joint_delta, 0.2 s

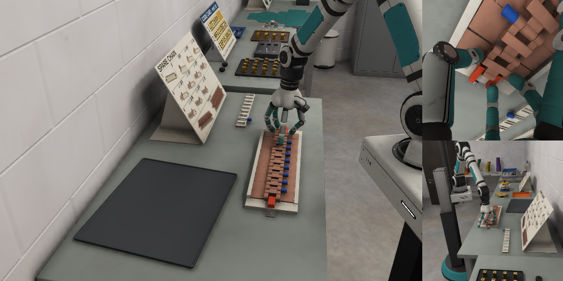R joints 68 30 112 6 36 -36, 262 -458 37, 7 -1 -100, 80 -60 6, 49, tips 0 -33 147, 102 -33 138, 19 26 146, -19 26 146, -101 -33 138. Torso joints 712. Base. Camera 632 745 703, -9 -86 -50, -99 11 -2

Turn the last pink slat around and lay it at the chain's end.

R500484499498517508502t500500500m501501500r499502502l499500500 B500500500
